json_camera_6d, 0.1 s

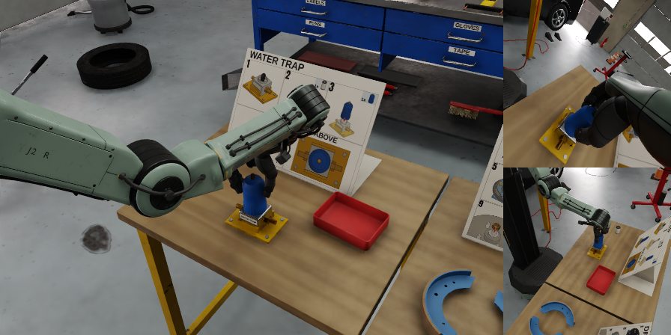R 4 45 1073, 7 78 62, -90 -22 38, 45, tips 21 24 149, 32 87 150, 8 89 150, -13 51 67. Camera 824, -7 -78 -62
{"arm": {"position": [0.004, 0.045, 1.073], "rotation": [-0.435, 0.588, -0.683, -0.898, -0.224, 0.379], "gripper": 0.045, "thumb": [0.021, 0.024, 0.149], "index": [0.032, 0.087, 0.150], "middle": [0.008, 0.089, 0.150], "ring": [-0.013, 0.051, 0.067]}}

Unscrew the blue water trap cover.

{"arm": {"position": [0.003, 0.045, 1.074], "rotation": [-0.454, 0.581, -0.675, -0.889, -0.239, 0.391], "gripper": 0.032, "thumb": [0.021, 0.024, 0.149], "index": [0.032, 0.087, 0.150], "middle": [0.008, 0.089, 0.150], "ring": [-0.013, 0.051, 0.068]}}
